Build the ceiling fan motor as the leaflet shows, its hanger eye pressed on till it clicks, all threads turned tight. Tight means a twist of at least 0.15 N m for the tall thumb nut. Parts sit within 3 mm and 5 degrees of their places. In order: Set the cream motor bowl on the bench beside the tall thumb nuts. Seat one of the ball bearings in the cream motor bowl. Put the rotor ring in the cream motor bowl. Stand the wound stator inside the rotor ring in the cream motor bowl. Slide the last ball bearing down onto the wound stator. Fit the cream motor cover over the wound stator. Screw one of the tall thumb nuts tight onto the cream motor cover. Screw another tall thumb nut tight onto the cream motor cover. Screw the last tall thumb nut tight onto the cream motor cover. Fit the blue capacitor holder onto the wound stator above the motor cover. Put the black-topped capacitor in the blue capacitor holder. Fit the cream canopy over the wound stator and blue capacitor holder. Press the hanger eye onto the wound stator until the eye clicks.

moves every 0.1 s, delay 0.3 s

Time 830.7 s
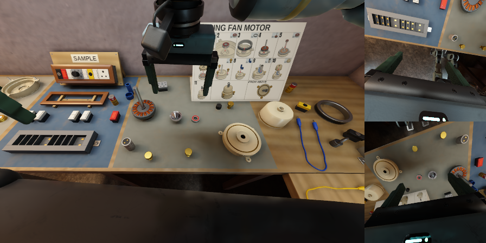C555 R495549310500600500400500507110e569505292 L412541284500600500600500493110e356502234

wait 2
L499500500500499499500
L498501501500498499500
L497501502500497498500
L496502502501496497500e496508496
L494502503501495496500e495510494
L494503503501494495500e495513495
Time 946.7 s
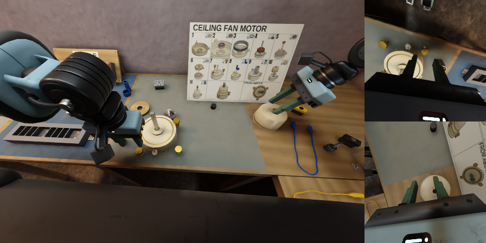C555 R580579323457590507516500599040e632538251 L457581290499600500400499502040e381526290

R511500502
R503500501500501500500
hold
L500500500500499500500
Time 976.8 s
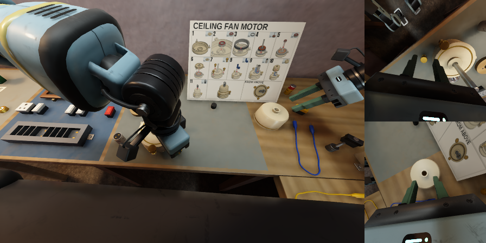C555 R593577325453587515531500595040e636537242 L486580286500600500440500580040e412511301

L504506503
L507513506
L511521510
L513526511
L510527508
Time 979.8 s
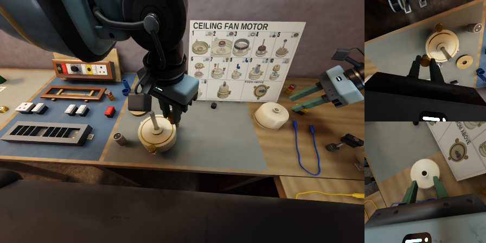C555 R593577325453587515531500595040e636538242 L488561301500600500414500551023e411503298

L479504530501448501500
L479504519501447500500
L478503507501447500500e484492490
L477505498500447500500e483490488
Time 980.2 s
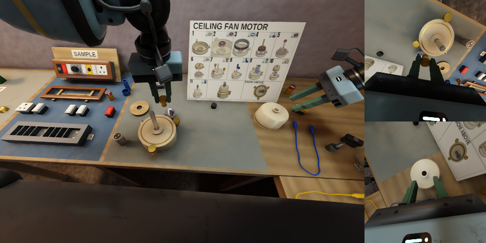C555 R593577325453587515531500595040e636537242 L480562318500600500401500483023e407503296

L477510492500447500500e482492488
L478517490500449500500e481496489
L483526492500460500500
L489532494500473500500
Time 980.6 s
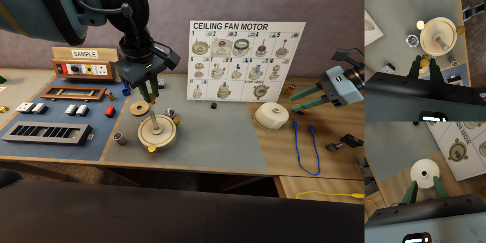C555 R593578325453587515531500595040e636538242 L471565320500600500442500418023e401500293

L494529497500486500500
L498521499500494500500
L500511500
L500504500
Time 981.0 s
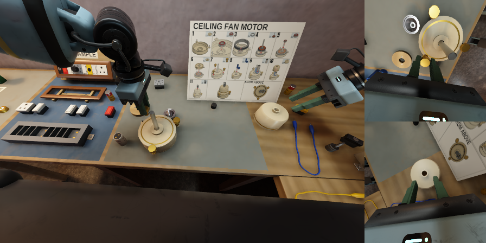C555 R594578325453587515531500595040e636538242 L464576317500600500491500400023e395501290

hold
hold
L494500500
L488502500
L485505500
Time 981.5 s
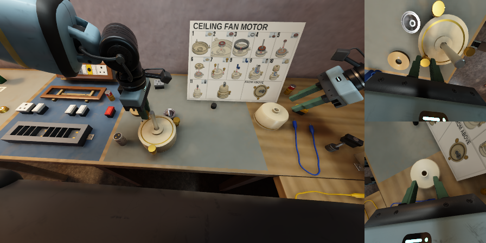C555 R593578325453587515531500595040e636538242 L464580317500600500494500400023e395503292

L486507500
L492508500
L497508500
L500508500
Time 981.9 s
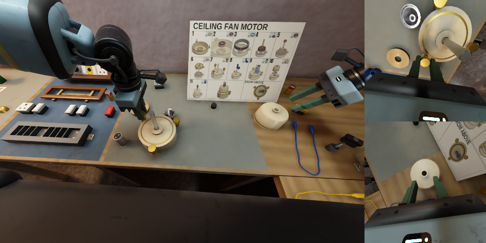C555 R593578325453587515531500595040e636538242 L460581317500600500493500400023e392504290

L500508500
L499509499
L499507499e502500501
L499504499
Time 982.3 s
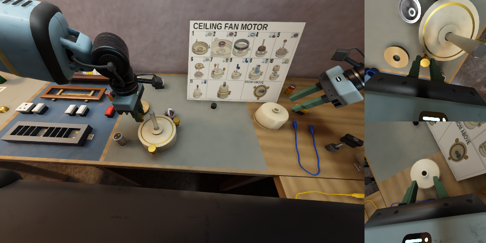C555 R593578325453587515531500595040e636538242 L458585318500600500493500400023e390506290

hold
hold
hold
L499502499500523500500
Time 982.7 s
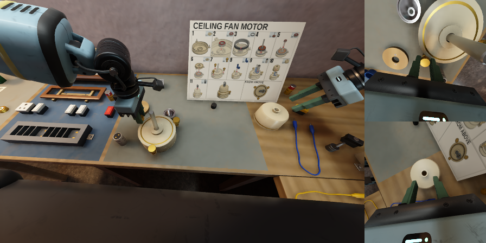C555 R593577325453587515531500595040e636538242 L458587318500600500493500400023e391506290

L499502499499547501500
L499502499499557501500e498508502
L499502500500557500500
L500502500500557501500
L500502500499557501500e498507502
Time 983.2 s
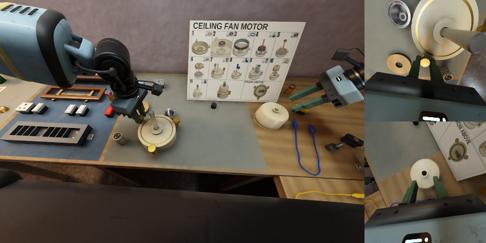C555 R593577325453587515531500595040e636538242 L458587317500600500462500408023e390508291

L500502500499557500500
L500502501499557500500e498506501
L501502501500557501500
L501502501500558501500
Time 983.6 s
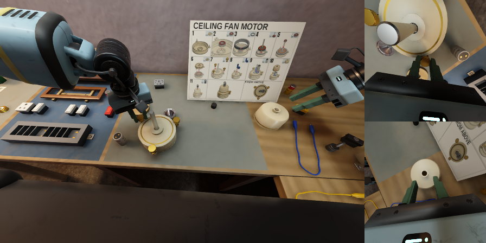C555 R594577325453587515531500595040e636538242 L458587317500600500406500466023e389511291

L502502501500558500500e498506501
L502502500499557500500
L502502500499557500500
L502502500499558500500e501506502
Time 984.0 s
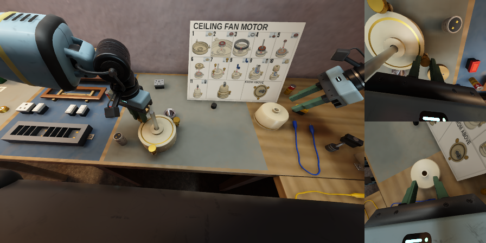C555 R594578325453587515531500595040e636538242 L457587317500600500412500547023e388514291

L503502500500558500500
L503502499499558500500
L503502499499558500500e499504501
L503502499499557500500
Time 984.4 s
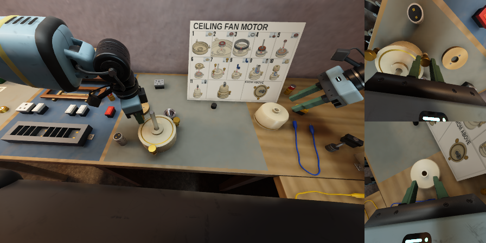C555 R594578325453587515531500595040e636538242 L457587317499600500475500597023e387516292

L503502498499557500500
L503502498498558500500
L503502498498558500500e500503501
L502502498498557500500
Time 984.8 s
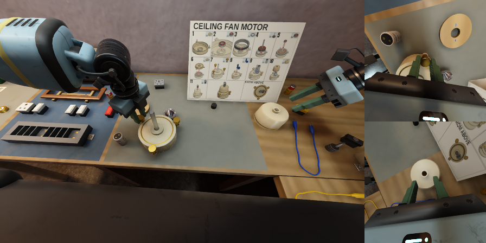C555 R594578325453587515531500595040e636538242 L457587318499600501555500583023e387518292

L502502497499558501500
L502501497499558501500
L501501497499558501500e501502501
L501501497499554501500
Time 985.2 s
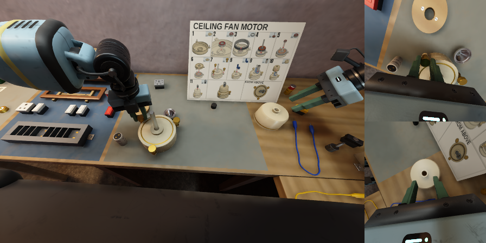C555 R594578325453587515531500595040e636538242 L457587318500600501599500515023e386520292

L501501498499534501500
L501501498499513501500
hold
hold
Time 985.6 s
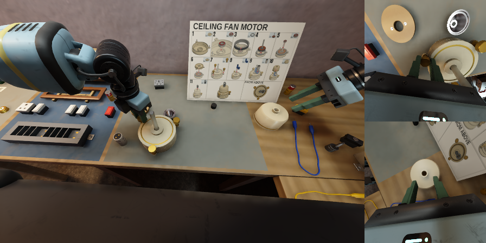C555 R593578325453587515531500595040e636538242 L457588318500600501579500438023e385522292

L500501498499499500510
L499501498499493500509
L499501498499475500500
L500500500500456500500e502495500
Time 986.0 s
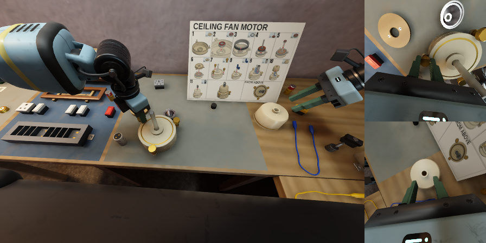C555 R594578325453587515531500595040e636538242 L458588318500600501571500430023e386522292

L500500501500447500500
L500500500500445500500
L500500500500445500500e501497500
L500500500500445500500
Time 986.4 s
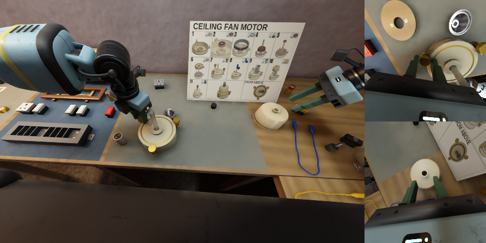C555 R594578325453587515531500595040e636538242 L457588317500600500591500458032e386521292

L500499500501445500500e503493500
L500500500501445500500
L500500500500445499500
L500501500500445499500e500496499
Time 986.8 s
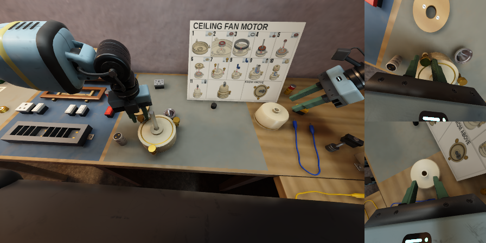C555 R593577325453587515531500595040e636537242 L457588317500600500593500537032e386520292

L500500500500445500500
L501499500500445500500e503493500
L500500500500445500500
L500500500501445500500
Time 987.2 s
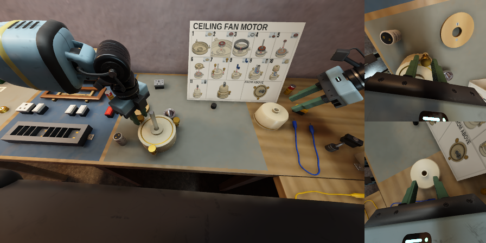C555 R594578325453587515531500595040e636538242 L457588317500600500537500593032e386518292

L500500500501445500500e501494499
L500500500500445500500
L500500500500445500500e502492499
L500500500501445500500
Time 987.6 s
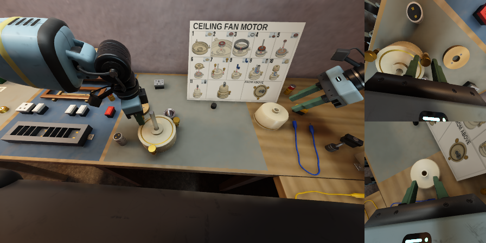C555 R593578325453587515531500595040e636538242 L457588317500600500458500591032e387516292

L500500500501445500500
L500500500500445499500e501495499
L500500500500445499500
L500500500500445500500
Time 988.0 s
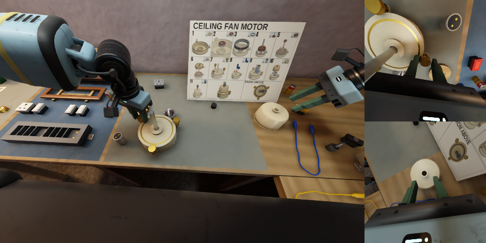C555 R593577325453587515531500595040e636538242 L457587317500600500405500532032e388513291

L500500500500445500500e503492499
L500500500501445500500
L500500500501445500500
L499500500500449500468e503493499
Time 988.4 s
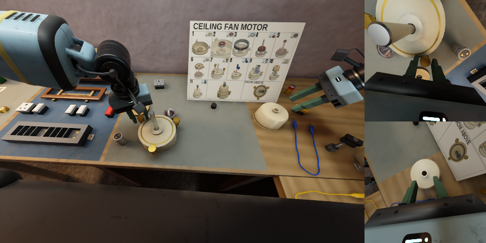C555 R594578325453587515531500595040e636538242 L457588317500600500412500453032e389512291

L499500500500470500500
L500500500500495500500
L500500500499524500500
L500500500499545500500
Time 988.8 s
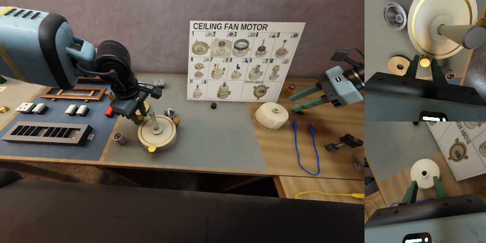C555 R594578325453587515531500595040e636538242 L457588317500600500471500404026e390508291

L500500500500555500500e499506501
L500500500500556500500
L500500500500556501500
L500500500500557501500
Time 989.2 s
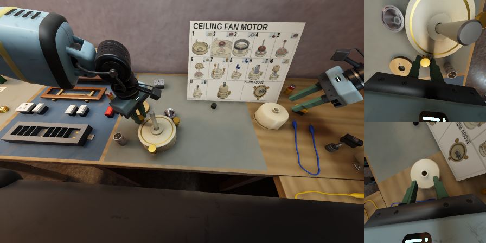C555 R594578325453587515531500595040e636538242 L457588318500600500448500415023e389510291

L500500500499557501500e498505501
L500500500499557501500
L500500500500557501500
L500500500500557501500e499505501
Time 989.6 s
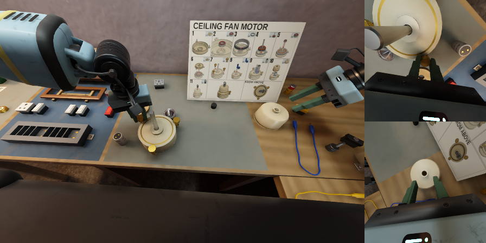C555 R593577325453587515531500595040e636538242 L457588317500600500402500481023e388512291

L501500500500557501500
L501500500500557501500e500503501
L501500500500556500500
L501500500500556500500
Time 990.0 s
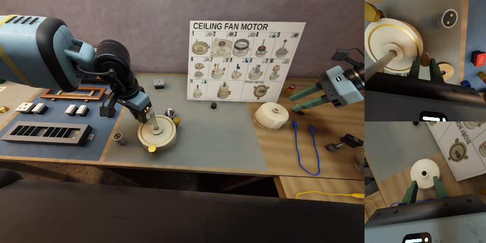C555 R594578325453587515531500595040e636538242 L457588317500600500420500560023e387515291

L501500500500557500500e498503500
L501500500500557500500
L501500500500557501500
L501500500500557501500e500504501
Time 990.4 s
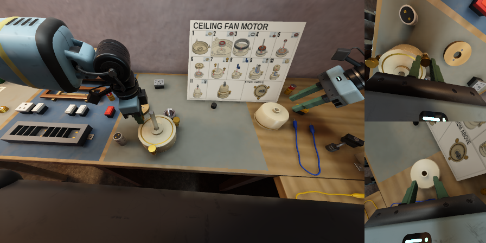C555 R593577325453587515531500595040e636537242 L457587317500600500491500600023e387517292

L501500499499557500500
L501499499499557500500
L501499499499557501500e500503501
L501499499499556501500
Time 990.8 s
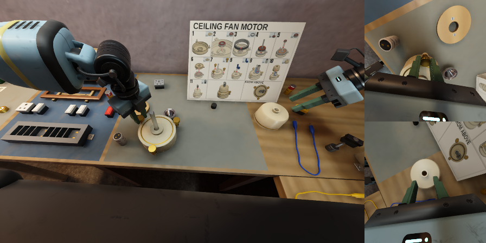C555 R594578325453587515531500595040e636538242 L457588317500600501568500573023e386519292

L501499499499556501500e501501501
L501499499500557501500
L501499499500557501500
L501499499500553501500e501501501
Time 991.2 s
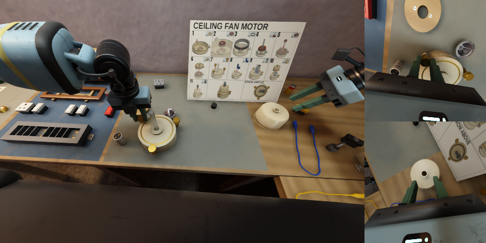C555 R594577325453587515531500595040e636537242 L457588317500600500600500499023e386521292

L501499500500534501500
hold
L501499500500502500500
hold
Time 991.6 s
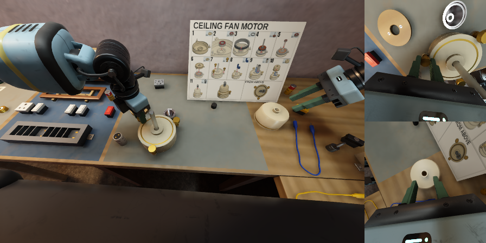C555 R594577325453587515531500595040e636537241 L457588317500600500568500427023e385522292

hold
L501499499500498500510
L501499499500492500509
L500500500500474500500
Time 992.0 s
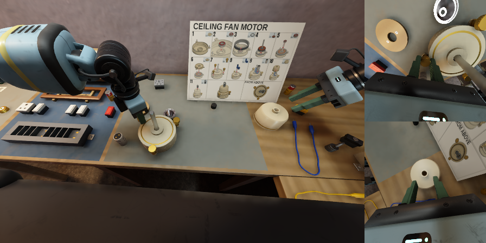C555 R594578325453587515531500595040e636538242 L457588318500600500559500419023e386523292

L499500500500455500500e499497499
L499500500500445500500
L500500500500443500500e502495500
L501500500501443500500
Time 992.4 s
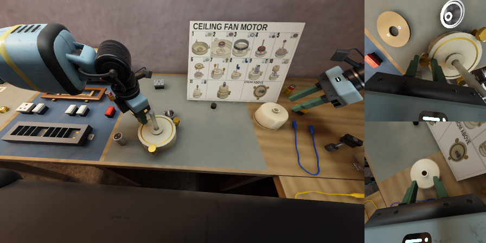C555 R593578325453587515531500595040e636538242 L457588317500600500578500437032e386522292

L500500500501443500500
L500500500500444499500e500496499
L500500500500444499500
L500500500500443500500e500494499
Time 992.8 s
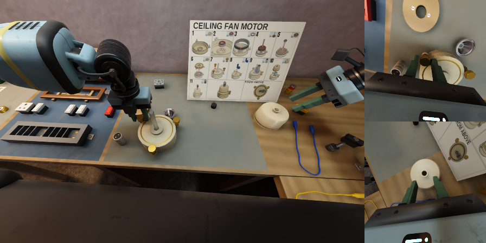C555 R593577325453587515531500595040e636538242 L457587317499600500599501516032e386520292

L500500500500443500500
L500500501501443500500
L500500500501443500500e501493499
L500500500501444500500
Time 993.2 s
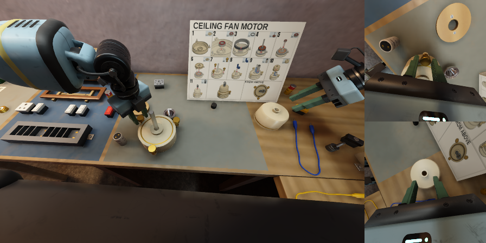C555 R593577325453587515531500595040e636538242 L457587317500600500555501584032e386519292

L500500500500444500500
L500500500500443499500e501495499
L500500500501443499500
L500500500501443500500
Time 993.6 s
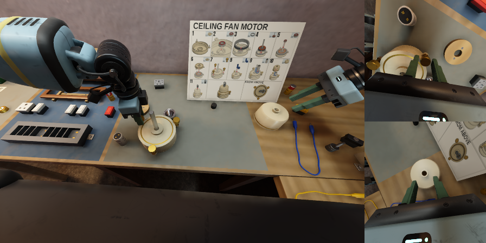C555 R594577325453587515531500595040e636538242 L457588317499600500475500597032e387516292

L500500500500443500500e501493499
L500500500500444500500
L500500500500444500500
L500500500500443500500e502493499
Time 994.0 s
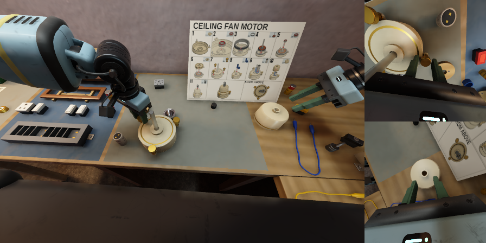C555 R593577325453587515531500595040e636538242 L457588317500600500411500546032e387515292

L500500500501443500500
L500499500501444500500e504491499
L499500500500444499500
L500500500500443499500
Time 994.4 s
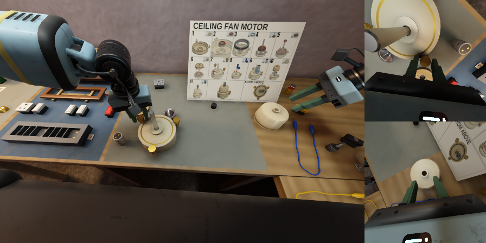C555 R594578325453587515531500595040e636538242 L457588317500600500406500465032e388512291

L500501500500447500468e504491499
L500500500500469500500
L500499500500495500500
L500499500500524500500
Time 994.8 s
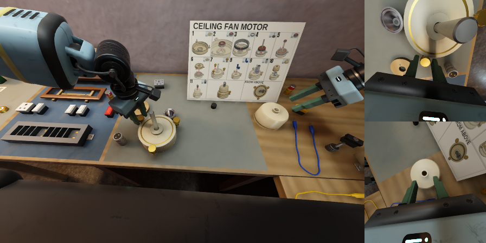C555 R594578325453587515531500595040e636538242 L457588317500600500463500407032e389509291

L500499500500545500500
L500499500500555500500
L500499500500557501500e498506501
L500499500500557501500
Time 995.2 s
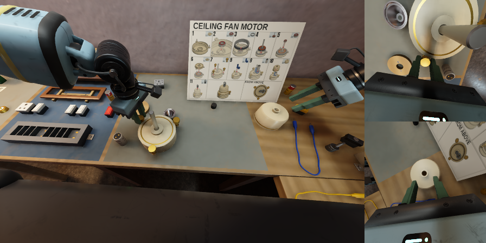C555 R593578325453587515531500595040e636538242 L457588317500600500457500410023e390508291

L500499500499556501500
L500499500499556501500e499504501
L500499500500557501500
L500499500500557501500
